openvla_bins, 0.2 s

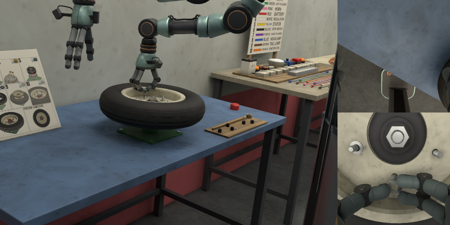R -88 -77 1666, -9 96 27, -75 11 -65, 8, tips 0 -13 129, 12 12 131, -12 12 131. L -238 -145 1228, -9 96 27, 14 -25 96, 126, tips 0 75 145, 12 -74 147, -12 -74 147. Base. Camera 528, 9 -96 -27

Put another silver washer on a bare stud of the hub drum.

128 134 130 128 128 128 0 128 128 128 128 128 128 128 128 128 128 128 128 128 128 128 255 128 128 128 128 128 128 128 128 128 128 128 128
